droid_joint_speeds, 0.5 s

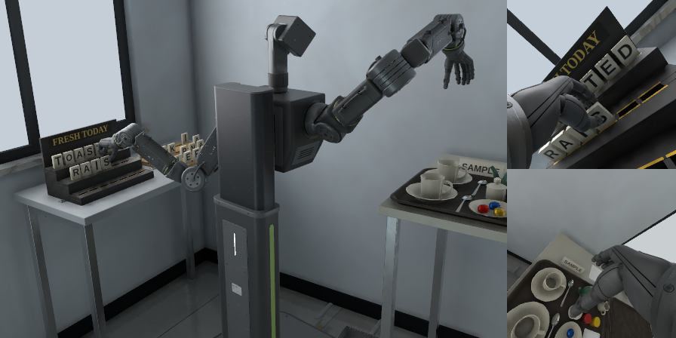R joints 33 131 -11 103 129 -69 3, 359 -439 420, 0 0 -100, 100 0 0, 81, tips 13 -10 103, 18 89 104, 3 90 105, -11 90 102, -24 88 86. L joints -25 13 126 103 31 -66 -15, -208 686 94, -9 43 -90, 15 -89 -44, 21, tips 12 -22 104, 20 -56 105, 5 -56 106, -8 -34 50, -18 -33 45. Torso joints 676. Base. Camera -1222 -1163 713, 67 67 -32, 70 -71 -3

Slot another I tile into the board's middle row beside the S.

[0.00, 0.00, 0.00, 0.00, 0.00, 0.00, 0.00, 0.00, 0.000, 0.000, 0.000, 0.000, 0.000, 0.000, 0.000, 0.000, 0.000, 0.000, 0.000, 0.000, 0.000, 0.000, 0.000, 0.15, -0.02, -0.52, 0.37, -0.47, -0.10, 0.54, 0.73, 0.000, 0.000, 0.000, 0.000, 0.000, 0.000, 0.000, 0.000, 0.000, 0.000, 0.000, 0.004, 0.001, 0.001, 0.005, 0.001, 0.000, 0.000, 0.000]
